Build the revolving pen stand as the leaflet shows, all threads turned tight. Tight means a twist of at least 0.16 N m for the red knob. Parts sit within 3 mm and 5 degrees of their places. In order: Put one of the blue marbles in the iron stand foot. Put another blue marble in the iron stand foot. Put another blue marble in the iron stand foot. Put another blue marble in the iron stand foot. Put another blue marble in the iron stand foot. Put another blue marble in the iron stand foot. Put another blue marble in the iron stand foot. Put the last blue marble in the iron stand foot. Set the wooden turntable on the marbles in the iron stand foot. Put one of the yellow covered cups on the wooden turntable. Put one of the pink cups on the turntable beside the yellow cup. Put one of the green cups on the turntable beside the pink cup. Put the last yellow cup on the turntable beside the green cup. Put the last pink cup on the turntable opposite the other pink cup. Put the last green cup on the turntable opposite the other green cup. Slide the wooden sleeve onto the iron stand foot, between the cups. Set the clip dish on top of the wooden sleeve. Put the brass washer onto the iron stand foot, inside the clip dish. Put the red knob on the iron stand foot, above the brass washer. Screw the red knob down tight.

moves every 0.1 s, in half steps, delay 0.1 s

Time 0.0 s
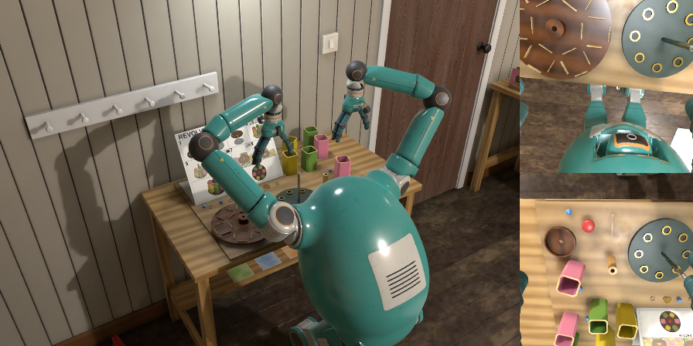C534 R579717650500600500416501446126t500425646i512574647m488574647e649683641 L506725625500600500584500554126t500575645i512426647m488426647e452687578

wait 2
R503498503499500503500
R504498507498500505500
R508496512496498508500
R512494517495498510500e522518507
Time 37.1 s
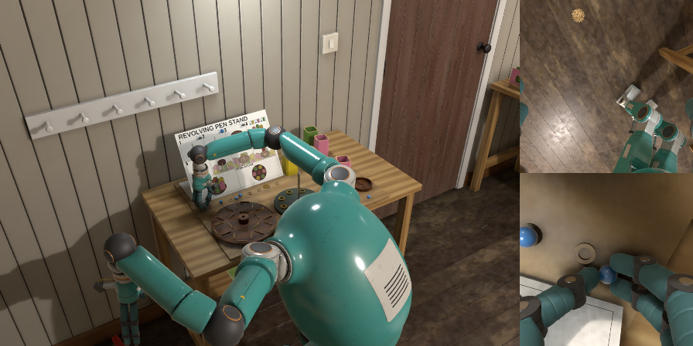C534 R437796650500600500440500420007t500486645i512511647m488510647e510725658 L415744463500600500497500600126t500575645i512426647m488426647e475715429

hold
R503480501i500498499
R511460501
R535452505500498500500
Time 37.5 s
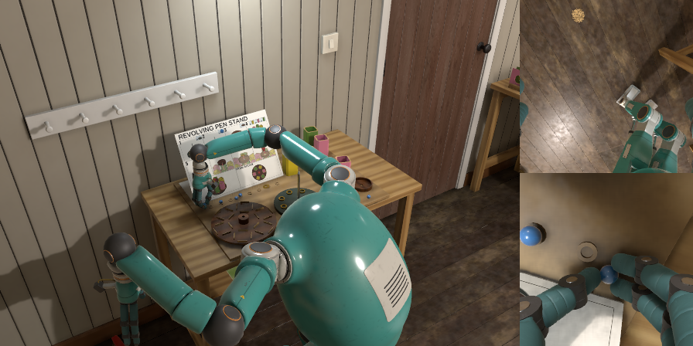C534 R437793651500600500440500420007t500487645i512512647m488510647e510725658 L415744463500600500497500600126t500575645i512426647m488426647e475715429

R568458513498494501500e564462537
R598470526496492501500
R615484534496488499500
R623492544496486499500
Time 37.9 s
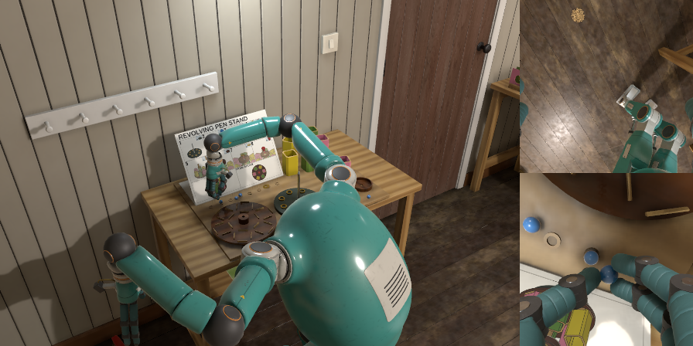C534 R454786654499600499444498417007t500487645i512512647m488510647e524717666 L415744463500600500497500600126t500575645i512426647m488426647e475715429

R622494553494484500500
R620494560494482500500
R619496565494482500500
R616494566492480503500
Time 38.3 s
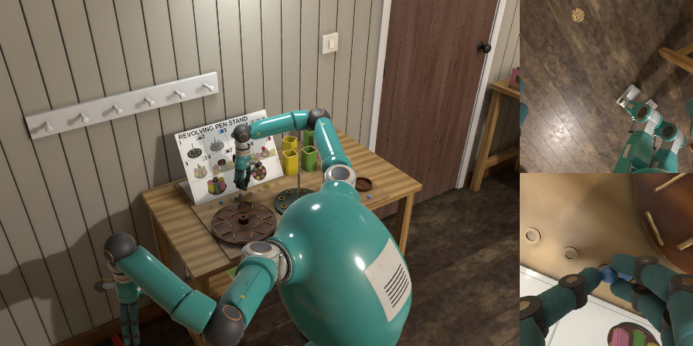C534 R480784666499600494454494411007t500487645i512512647m488510647e552717675 L415744463500600500497500600126t500575645i512426647m488426647e475715429

R618494565492480503500
R621494556494480502500
R624494540494482502500
R622494515494484502500
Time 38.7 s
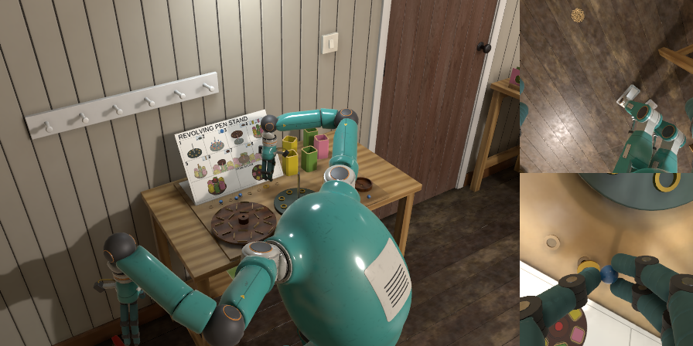C534 R507783679498599489468489406007t500487645i512512647m488510647e578718675 L415744463500600500497500600126t500575645i512426647m488426647e475715429

R619494489494484502500
R615494459496484501500e608508446
R610492437496486501500e605514436
R591484433496490501500e591518437
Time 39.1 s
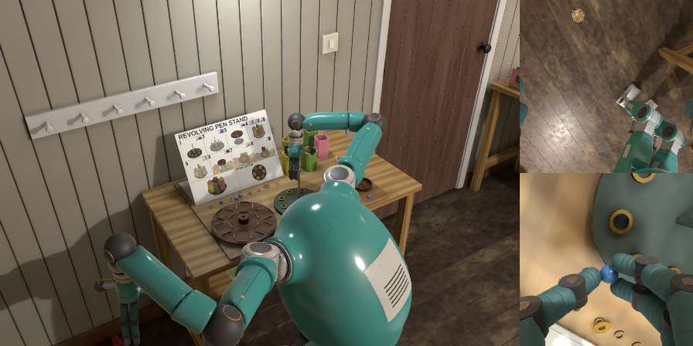C534 R533781674497599485480485403007t500487645i512512647m488510647e603719665 L415744463500600500497500600126t500575645i512426647m488426647e475715429

R572476439496492501500e570518444
R546474461
R525482481
R507518489499500498500t500502499m500497498
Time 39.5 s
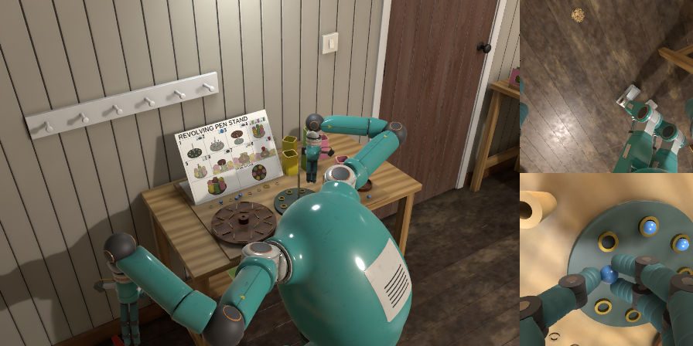C534 R546776663496599483485483403007t500487645i512512647m488510647e620723653 L416744463500600500497500600126t500575645i512426647m488426647e475715429

R499554490
R497562491
R497552492e497500503
R498530494e499504503
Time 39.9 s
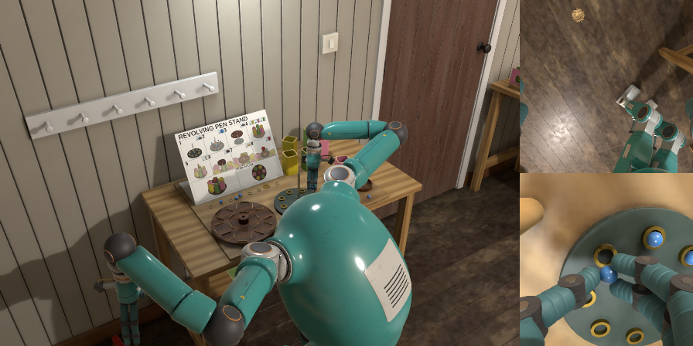C534 R547786661497598483485483403007t500487645i512512646m488510646e620722652 L415744463500600500497500600126t500575645i512426647m488426647e475715429

R499508498e500502500
Re502502499
hold
hold
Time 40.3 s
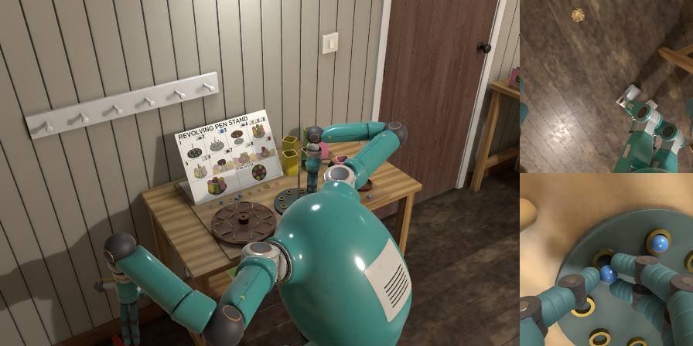C534 R547788660497599483485483403007t500487645i512512646m488510646e620723652 L415744463500600500497500600126t500575645i512426647m488426647e475715429

R502506499
R504510499
R504508499
R502506499m500499500
